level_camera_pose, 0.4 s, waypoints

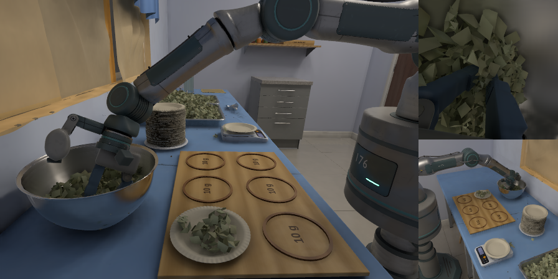R -239 311 400, -27 83 -49, -86 -44 -27, 11. Base. Camera 342, 1 33 94, 100 -3 0
R440578350473583451414456473011 B500500500

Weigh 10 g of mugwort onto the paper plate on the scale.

R440575350474583451414456472010
